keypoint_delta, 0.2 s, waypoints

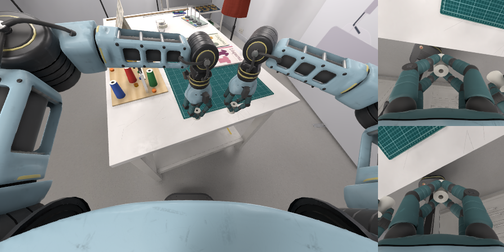R 176 378 337, 0 100 0, 100 0 -9, 0, tips 19 -6 130, 19 8 131, -19 8 130, -19 -9 131. L 30 378 307, 0 100 0, 87 0 49, 1, tips 18 9 131, 19 -9 131, -19 -9 131, -19 10 131. Base. Head 0 57. Camera 562, 0 84 54, 100 0 0

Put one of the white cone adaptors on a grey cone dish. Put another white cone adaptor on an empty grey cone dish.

R499500499500499502500500502t500504498i500492496m500493497r500508497 L500500500495500498503500502t499497499i501507497m500507497r501494498 B520381550 E501500
